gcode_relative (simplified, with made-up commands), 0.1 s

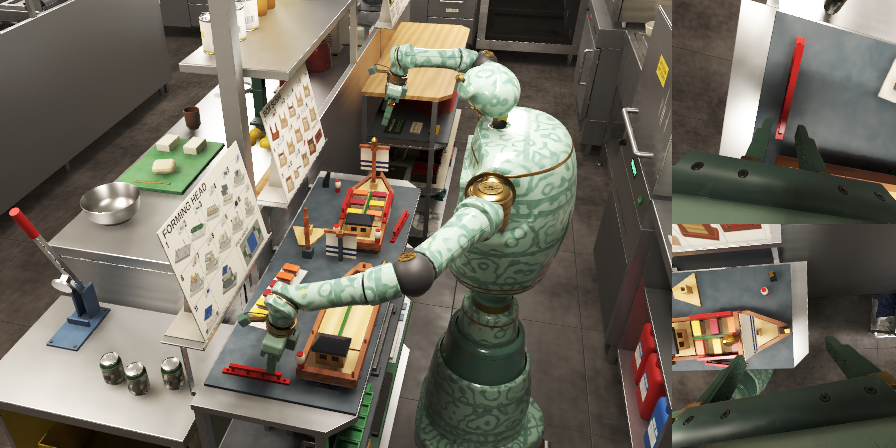R 428 -400 1178, 25 4 -97, 18 -98 0, 110. L 503 574 959, 20 -1 -98, 0 -100 1, 33. Base. Camera 67 1542 2081, 22 -79 -57, -97 -26 -2

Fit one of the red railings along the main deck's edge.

T2 G91 G1 X-4.6 Y-0.7 Z-5.5 A0.0 B0.1 C0.5 S29.6
